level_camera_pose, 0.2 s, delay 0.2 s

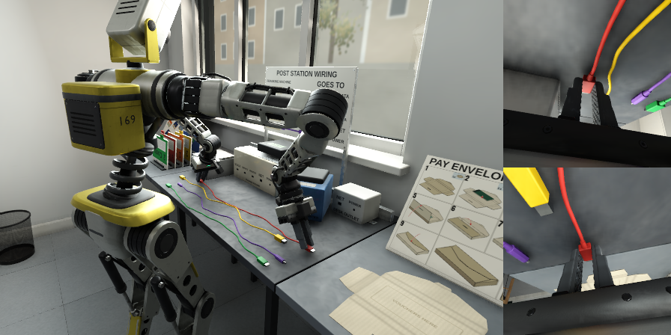R 165 461 734, 30 87 -40, 80 0 60, 15. L -219 463 1251, -30 87 40, -80 0 -60, 15. Base. Camera 1248, 1 31 95, 100 -2 0
R541615433530587460580500560015 L445616563470587540420500440015 B500500500

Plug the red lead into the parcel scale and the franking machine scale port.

R532606450537587466567500574000 L443609564480587546408500460000
